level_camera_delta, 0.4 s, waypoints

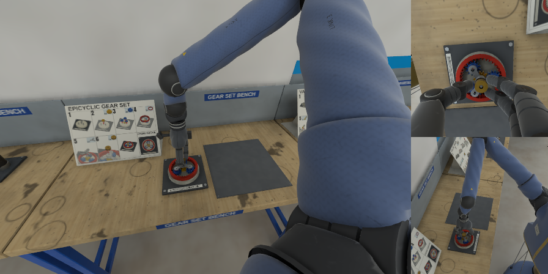R -105 495 487, 0 100 0, -5 0 100, 25, tips 0 -24 176, 15 24 178, -15 22 178. Head -33 37. Camera 588, 0 60 80, 100 0 0

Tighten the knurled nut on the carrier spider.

R500500501500523500494t500504500i500498501m500499500
